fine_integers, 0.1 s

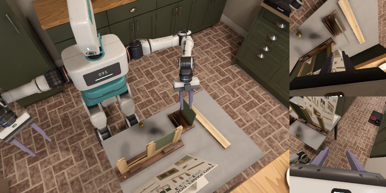R 372 -394 352, 49 24 -84, 42 -91 -2, 74. L 470 347 270, 43 -11 -89, 38 92 7, 35. Base. Camera 848 -90 1171, -50 24 -83, 46 89 -2
37195,-39436,35201,-28183,-6094,-8284,7448,47003,34690,26962,5342,26258,-312,3548,0,0,0

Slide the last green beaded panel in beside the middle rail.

37183,-39421,35214,-28193,-6098,-8290,7448,45992,36902,25301,3320,26209,55,3549,-23,-7,1
